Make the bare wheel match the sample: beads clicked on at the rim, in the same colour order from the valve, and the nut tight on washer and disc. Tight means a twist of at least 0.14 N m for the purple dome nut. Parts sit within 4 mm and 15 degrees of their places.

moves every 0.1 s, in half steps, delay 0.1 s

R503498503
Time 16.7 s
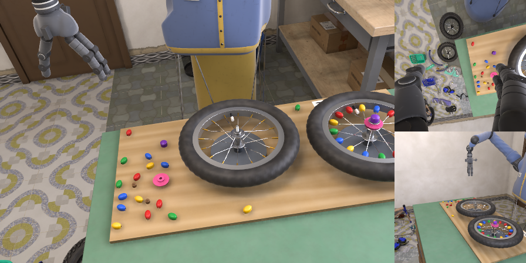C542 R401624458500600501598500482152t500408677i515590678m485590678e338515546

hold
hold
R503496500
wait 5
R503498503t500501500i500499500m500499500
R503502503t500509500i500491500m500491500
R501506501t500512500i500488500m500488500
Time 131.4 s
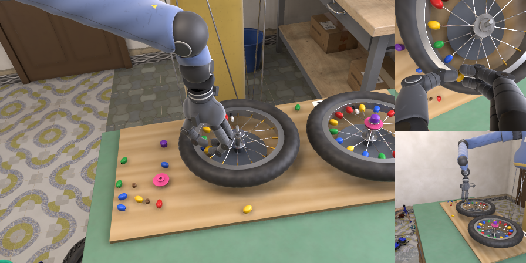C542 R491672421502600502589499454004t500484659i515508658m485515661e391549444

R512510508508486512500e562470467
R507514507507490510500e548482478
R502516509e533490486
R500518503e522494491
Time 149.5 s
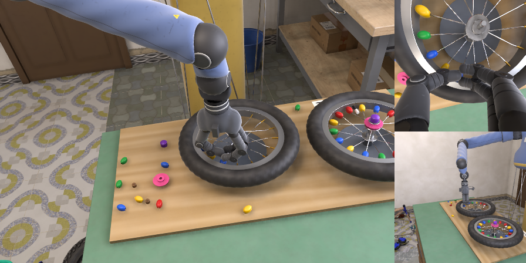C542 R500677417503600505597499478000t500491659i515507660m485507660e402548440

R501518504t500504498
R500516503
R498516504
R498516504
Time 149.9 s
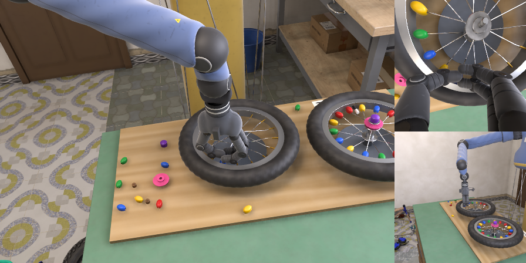C542 R501679417503600505597498478000t500492656i515505659m485505657e403550440

hold
hold
R496496504t500502500
R490476501503496500500t500498501i500503500m500503502
R470462495500480500500t500490502i500511501m500510502e473468503
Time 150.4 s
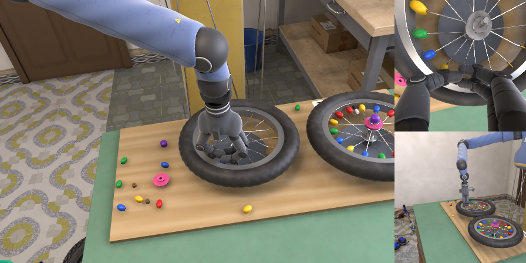C542 R500679417502600504597499478000t500492657i515505659m485505658e403550440

R450454487500464500500t500486502i500515501m500513501e462454506
R429462482499450501500t500488501i500513501m500513501e453456511
R417476475499442501500e451464515
R412490472499438501500e451472518
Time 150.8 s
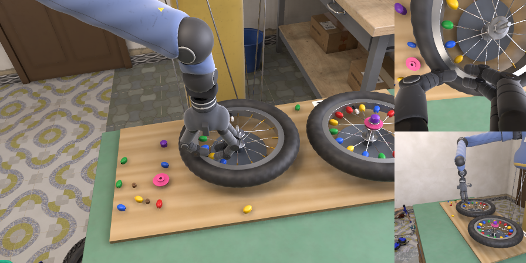C542 R491671414501600505600498501015t500480659i515518660m485517660e395542441

R411500471499438501500e453474519
R412510472497438500500e454482521
R410514474497438500500e457486521
R410522474497436500500e460490521
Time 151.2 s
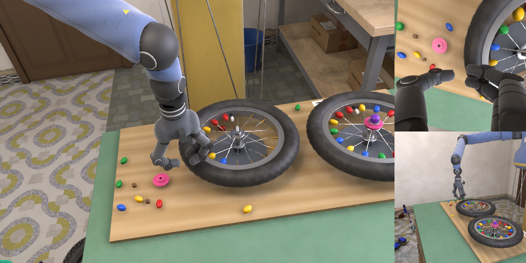C542 R474671408500600504592499539021t500477658i515521660m485521660e384536445

R409526472497436500500e462492521
R410532474497438500500e465498521
R412532472497438500500e469498520
R410532474496438498500e471500519
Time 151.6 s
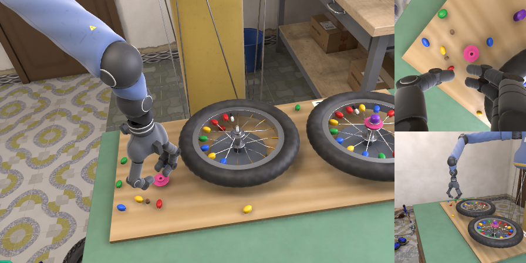C542 R453678401499600502560499580021t500477658i515521660m485521660e376534450

R413530474496438498500e472496517
R422528477496444498500
R432522479497452500500
R447516484499462499500
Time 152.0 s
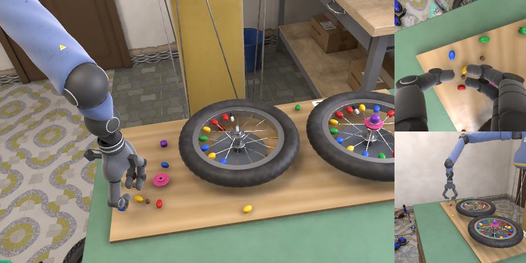C542 R434685395500600501521499598021t500477658i515521660m485521660e370532453

R462512489499474499500
R482504495499486501500
hold
R501496501
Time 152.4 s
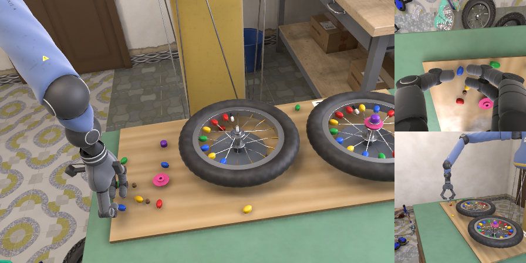C542 R426688392500600500500500600021t500477658i515521660m485521660e368532455

hold
R500498503500500500500
R500504503500494500500
R500512503500488500500
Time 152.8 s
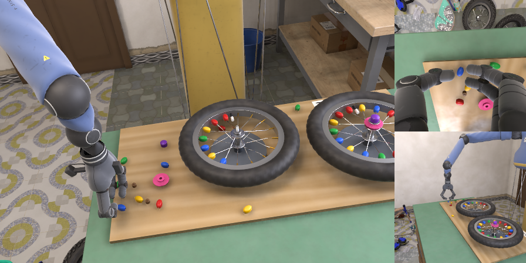C542 R426688392500600500500500600021t500477658i515521660m485521660e368532455

R501514501500488500500
R500514500499492499500
R501512501
R501510504
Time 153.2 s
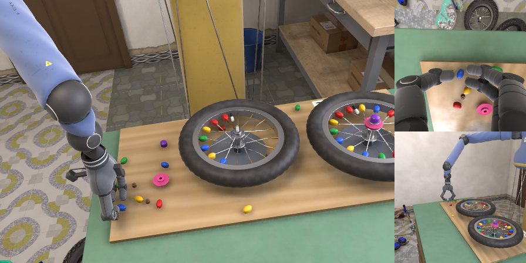C542 R425692392500600500492500600021t500477658i515521660m485521660e369534454

R503508503
R501508501
hold
hold
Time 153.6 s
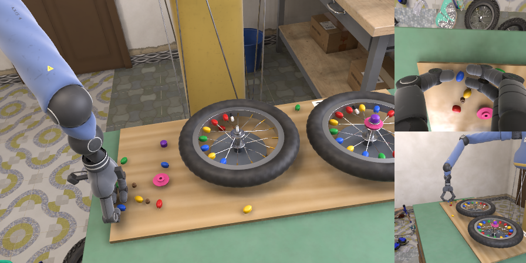C542 R425694392501600500492500600021t500477658i515521660m485521660e370536454

Rt500506500i500496500m500496500
Ri500495500m500495500
Rt500506500i500495500m500495500
Ri500495500m500495500
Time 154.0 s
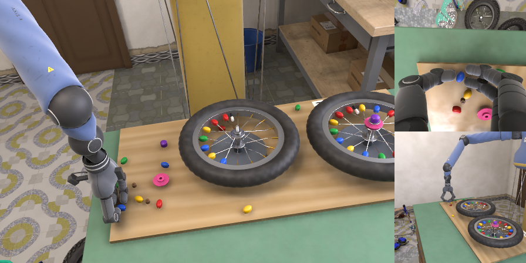C542 R425695392501600500492500600014t500482658i515518660m485518660e370536454

Rt500503500i500495500m500495500
Rt500503500i500495500m500495500
Rt500498500i500495500m500500499
Ri500495500m500500499
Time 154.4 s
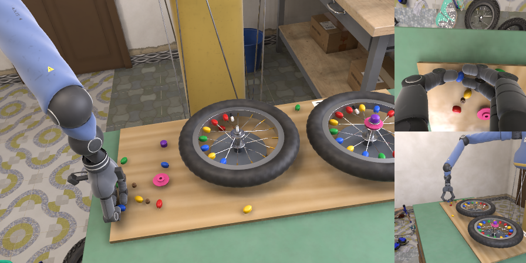C542 R425694392501600500492500600007t500484659i515512660m485515661e370536454

Rt500501499i500500499m500498499
Rt500504498i500500499m500496499
Rt500506497i500499498m500495498
Rt500506497
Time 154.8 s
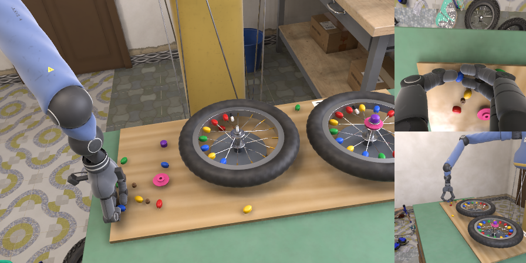C542 R425695392501600500492500600006t500483659i515509660m485514660e370536454

Ri500498499m500494497
hold
hold
R504484504
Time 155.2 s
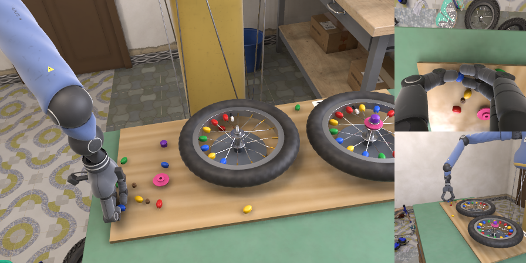C542 R425694392501600500492500600005t500484659i515508658m485515661e370536454

R512470508500498500500e505486493
R531460515500494500500
R553460528501492501500
R574456536500490503500
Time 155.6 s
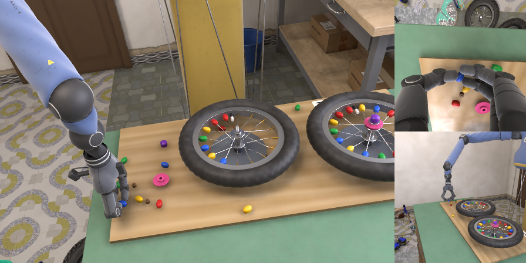C542 R427691392501600500491500600004t500484659i515508658m485515661e369532454

R590456542501486501500
R596452545501484501500e535484476
R597454546501484501500e535478476
R596454548501486501500e541482473
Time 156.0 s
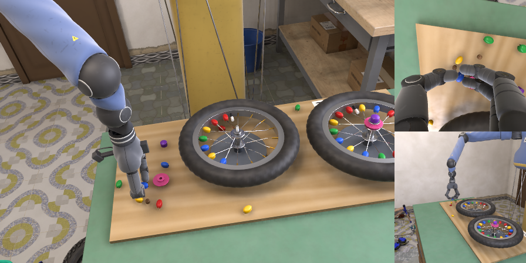C542 R445681401500600500481500598004t500484659i515508658m485515661e374528450

R596454548501486501500e545488472
R597452546500484500500e549480471
R599456548500484500500e552486471
R601462548501484501500e561494469
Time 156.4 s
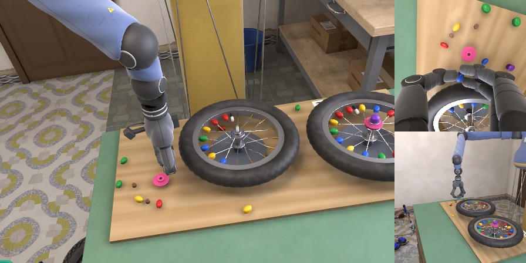C542 R465672411499600499470500595004t500484659i515508658m485515661e383524445

R603472549501484501500e568500467
R603478549501484501500e575496466
R604478548501484501500e576496468
R606478550503484500500e583500469
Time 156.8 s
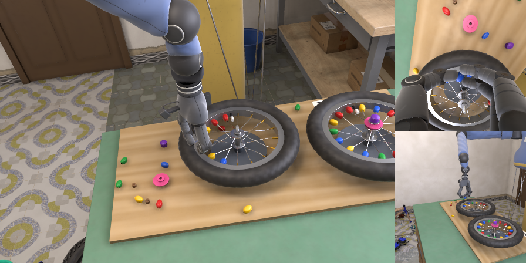C542 R486666421498600499459500591004t500484659i515508658m485515661e397522438

R603480549501484501500e583502472
R603484549500484500500e593502474
R604494551500484500500
R601512551500484500500
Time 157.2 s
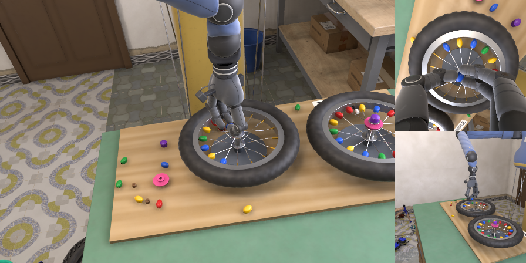C542 R507662431498600500449499586004t500484659i515508658m485515661e416521432

R597526546500484500500
R587534542500486500500
R576530536500488500500e581526493
R558524531500492500500e562520497
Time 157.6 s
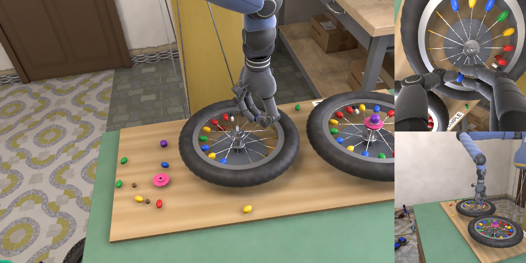C542 R527667441497600500440499580004t500484659i515508658m485515661e436527429

R542516522500494500500
R522508512
hold
R501498501499500499500
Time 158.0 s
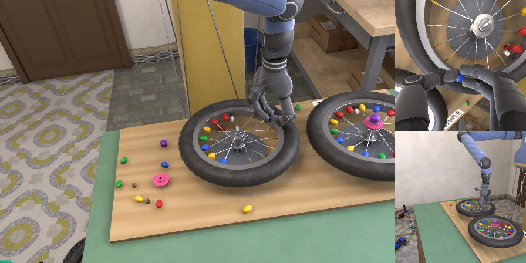C542 R536671445497600500436498577004t500484659i515508658m485515661e447530429

hold
hold
R496502498494498500500
R490506495489496500500
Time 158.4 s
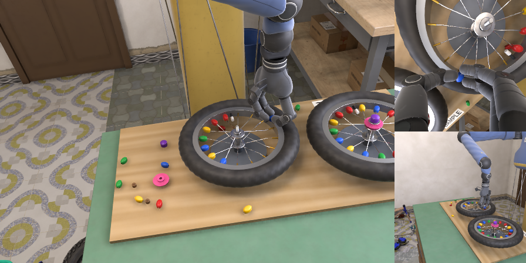C542 R537671445498600499436499577004t500484659i515508658m485515661e447530429

R487512495487496498500
R490516498490498498500
R496518501
R501518501
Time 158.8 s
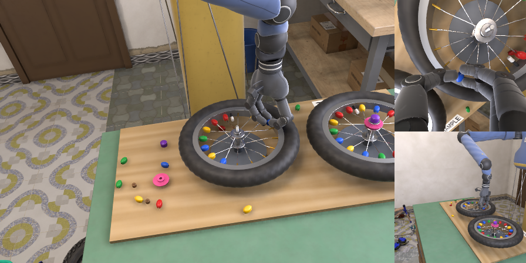C542 R534674444499600492434505575004t500484659i515508658m485515661e445531429

R503518500
R501516501
R501508501
Rt500504498m500493496
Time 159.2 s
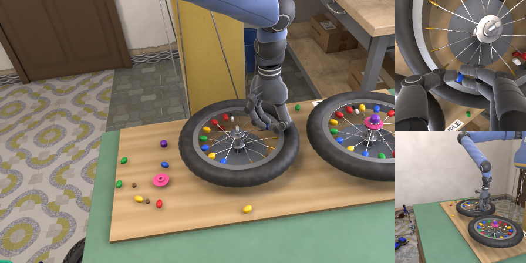C542 R534678443499600492434505575004t500484659i515508658m485515661e446534429

hold
hold
Rt500502499m500496499
Rt500501500m500500501
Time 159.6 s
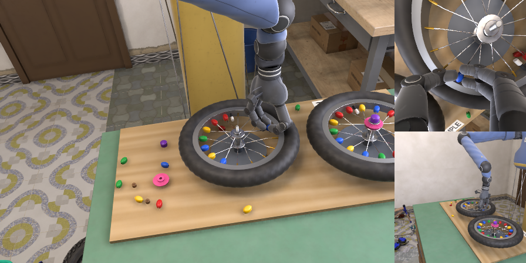C542 R534679443499600491434506575005t500484659i515508658m485514660e446535429

Rt500499500i500502500m500502501
Rt500497500i500503500m500503500
Rt500495500i500505500m500505500
Rm500503500
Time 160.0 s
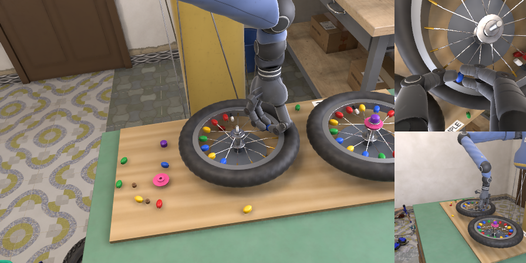C542 R534679443499600491434506575007t500483659i515509658m485516661e446535429

Rt500496500
Rt500497500
hold
hold
R500494503501504501500t500498501
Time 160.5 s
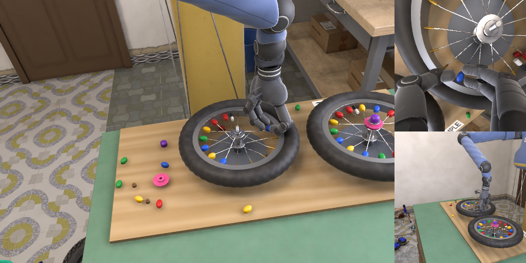C542 R534679443499600491434506575014t500479658i515513658m485519661e446535429

R500488503506512503500
R500484503507520505500t500501501i500504501
R499488501508524506500t500502500
R499494501507518505500i500504501m500499499
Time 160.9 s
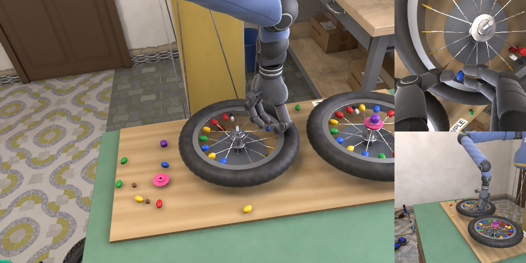C542 R534677444496600495442502581016t500478659i515514659m485519661e446534429

hold
Rt500501500i500502501
hold
Rt500506500i500496501m500495500
hold
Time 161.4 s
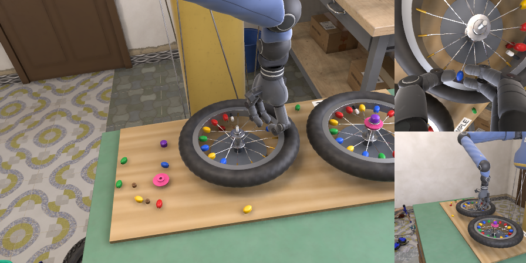C542 R533677443495600498447499585015t500480659i515518660m485518660e446535429

Rt500505500i500495500m500495500
Rt500504500i500495500m500495500
Rt500503500i500495500m500495500
Rt500504500i500495500m500495500
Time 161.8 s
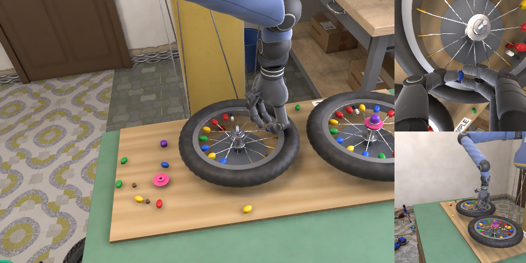C542 R533677443494600498447499585004t500486659i515512660m485512660e447535429

Rt500504500i500496500m500496500
Rt500501499i500499499m500499499
R501502504t500502498i500497499m500498499
R500510503t500504497i500496498m500496498
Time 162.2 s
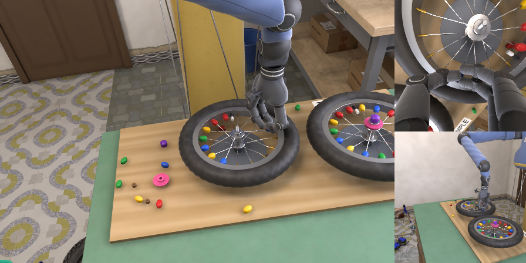C542 R533677443495600498447499585000t500490659i515508660m485507660e447535429

R501516501
R501516501
R503516500500502500500t500501500m500499501
R503518500t500502500m500498501
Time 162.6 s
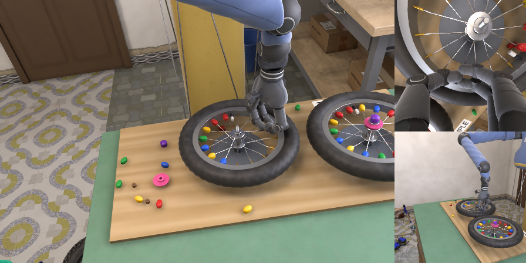C542 R533679444495600498446499584000t500493656i515505659m485506657e447537429

hold
hold
R503496503t500501501
R505478506499506501500t500497502i500502500m500502503e504488499
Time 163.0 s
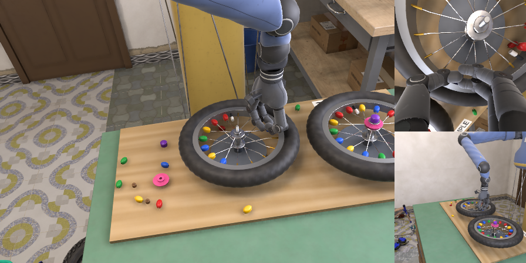C542 R533679444495600499447499585000t500493655i515505659m485506656e446537430

R515464516499522501500t500490502i500510501m500510502e509482498
R523456531500540500500t500486502i500513501m500513501
R529466544500552500500t500488501i500513501m500513501
R534478545500558500500
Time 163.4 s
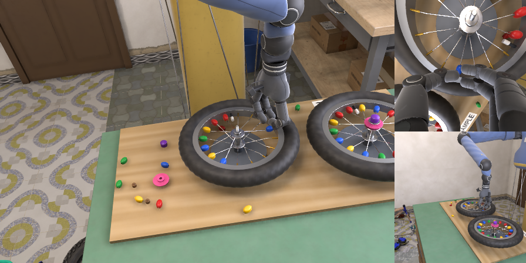C542 R536673447495600499460499592007t500484658i515513660m485513659e447535429

R536486545501562499500
R538492544500564497500i500502500
R535498547499562499500e524530505
R536500548500562500500e531522504
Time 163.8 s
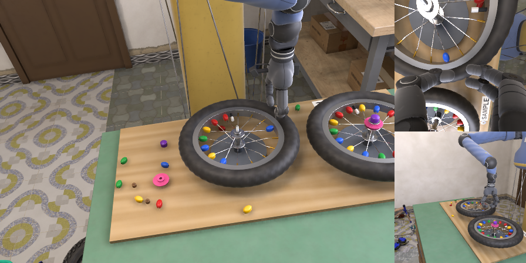C542 R543670456496600501504499600021t500477658i515521660m485521660e451540430

R536500548500562500500e541496500
R538504550499562499500e540500502
R538506547499562499500e532520506
R538510547500562497500e525540510
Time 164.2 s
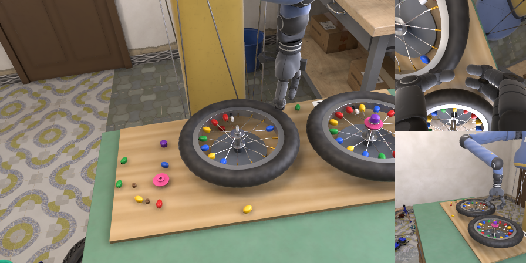C542 R550671466498600501547500588022t500477659i515521660m485521660e460541431

R535518547499562499500e529542511
R535526547499564499500e546518509
R536540548499562499500e552522512
R536546545497560500500e543546517
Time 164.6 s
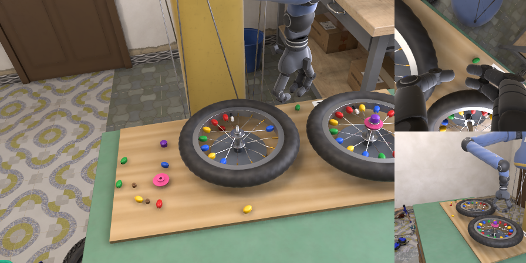C542 R557675475499600501581500558022t500477659i515521660m485521660e467548433

R532548544497556500500e532558520
R528542537499548499500
R521532529499536499500
R515522522499526499500
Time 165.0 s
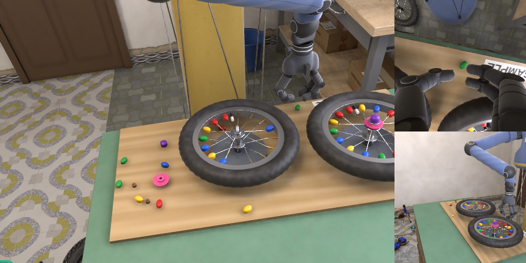C542 R564685484500600500598500521022t500477659i515521660m485521660e476558437

R511510512499514499500
R505504506500506500500
hold
hold
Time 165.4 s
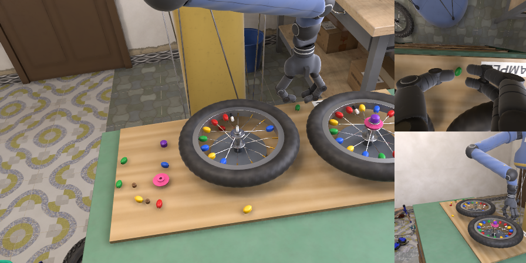C542 R566688486500600500600500509022t500477659i515521660m485521660e478562439

R497502500500510500500
R494508500500520500500
R493516501500520500500
R496520501500514500500
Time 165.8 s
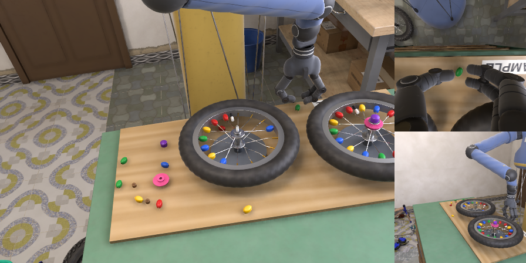C542 R566689486500600500600500501022t500477659i515521660m485521660e477564439

R499524501500508500500
R501522501
R501522501
R501518501
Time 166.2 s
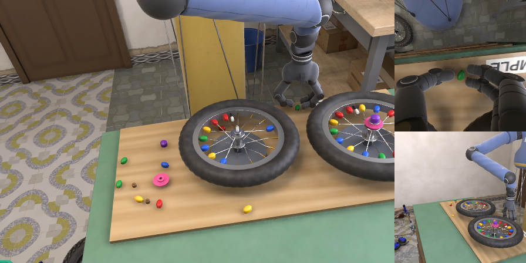C542 R565694486500600500600500494022t500477659i515521660m485521660e476568440

R500512503
hold
hold
R500494503
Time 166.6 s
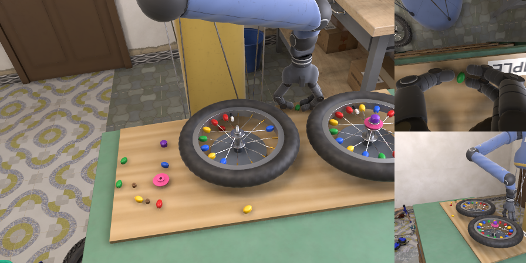C542 R565696486500600500600500495022t500477658i515521660m485521660e475569441

R500486503t500504501i500496501m500496501e502488496
R503486503t500505500
R503492503t500505500i500495500m500495500
Rt500504500i500494500m500495500
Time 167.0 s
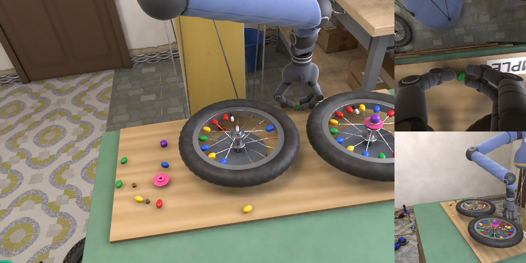C542 R565694486500600500600500495016t500480659i515519660m485519660e476567440

Ri500495500m500495500
Rt500503500i500495500m500495500
Rt500500499i500494500m500498500
Rt500499499m500500499
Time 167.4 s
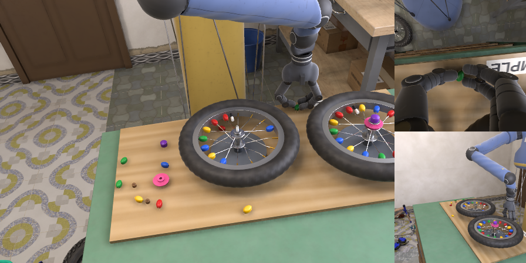C542 R565694486500600500600500495008t500484659i515513660m485514661e476567440

Rt500500499i500500499m500498498
Rt500503499i500500498m500497498
Rt500505498i500499498m500495498
Rt500506498i500497499
